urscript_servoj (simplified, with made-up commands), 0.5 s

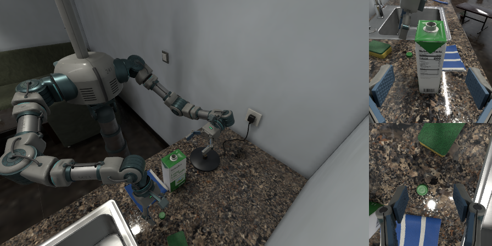R joints 80 23 -84 74 67 -73 -136, 648 -96 104, 34 8 -94, 16 -99 -3, 64. L joints 45 21 -7 65 -81 102 -74, 565 173 186, -8 -96 -25, -100 8 -1, 96. Torso joints 459. Base. Camera 886 -209 735, -54 54 -64, 69 72 2
right: servoj([1.3923, 0.4070, -1.4618, 1.2986, 1.1676, -1.2704, -2.3774])
right: rq_move(85)
left: servoj([0.7860, 0.3728, -0.1214, 1.1348, -1.4059, 1.7761, -1.2906])
left: rq_move(0)
set_torso([0.459])
set_base([0.000, 0.000, 0.0000])

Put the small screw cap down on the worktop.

right: servoj([1.3869, 0.5293, -1.4423, 1.4756, 1.0207, -1.1445, -2.2879])
left: servoj([0.7871, 0.3733, -0.1214, 1.1319, -1.4062, 1.7767, -1.2923])
set_base([0.000, 0.000, -0.0002])
